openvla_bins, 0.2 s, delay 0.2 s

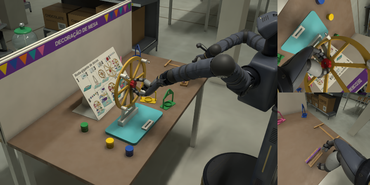R 367 -159 1972, -45 80 39, -3 -45 89, 50, tips 15 14 124, 24 79 126, 6 79 125, -10 40 66, -21 39 60. L -18 -41 1524, -85 -30 43, 16 -92 -35, 32, tips 18 -23 124, 24 -70 125, 6 -69 125, -10 -43 56, -22 -42 51. Base. Camera 1049, 0 -84 -54

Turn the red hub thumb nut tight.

128 128 128 128 128 128 133 128 128 128 128 128 128 128 128 128 128 128 128 128 128 128 128 128 128 118 124 134 45 128 128 128 128 128 128 128 128 128 128 128 128 128 128 128 128 128 128
